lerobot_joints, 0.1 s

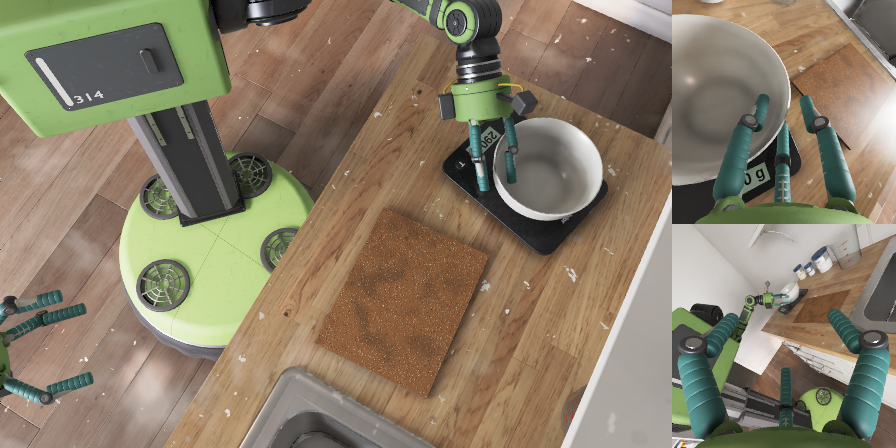R joints 26 32 -4 110 -61 81 -42, 419 -93 246, -6 100 -7, 99 5 -13, 102. L joints -47 23 63 129 -98 58 14, 307 476 74, 83 -5 -55, 35 -72 59, 42. Torso joints 773. Camera 646 141 996, -34 9 -94, 27 96 0
{"right_j1.pos": 26.1, "right_j2.pos": 32.5, "right_j3.pos": -4.4, "right_j4.pos": 109.5, "right_j5.pos": -61.1, "right_j6.pos": 81.1, "right_j7.pos": -42.1, "right_grip.pos": 100, "left_j1.pos": -47.1, "left_j2.pos": 22.6, "left_j3.pos": 62.9, "left_j4.pos": 128.9, "left_j5.pos": -98.0, "left_j6.pos": 58.5, "left_j7.pos": 13.6, "left_grip.pos": 41, "t1.pos": 772.8}

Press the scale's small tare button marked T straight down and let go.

{"right_j1.pos": 26.1, "right_j2.pos": 32.5, "right_j3.pos": -4.4, "right_j4.pos": 109.5, "right_j5.pos": -61.1, "right_j6.pos": 81.1, "right_j7.pos": -42.1, "right_grip.pos": 100, "left_j1.pos": -47.2, "left_j2.pos": 22.7, "left_j3.pos": 63.0, "left_j4.pos": 128.9, "left_j5.pos": -97.8, "left_j6.pos": 58.7, "left_j7.pos": 13.8, "left_grip.pos": 41, "t1.pos": 772.8}
